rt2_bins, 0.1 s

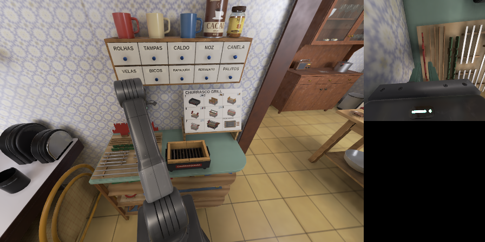R 728 73 169, 0 0 -100, -99 15 0, 18. Base. Camera -83 -19 749, 77 -18 -61, -23 -97 0

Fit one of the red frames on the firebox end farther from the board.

0 128 128 125 128 128 128 212 128 128 128
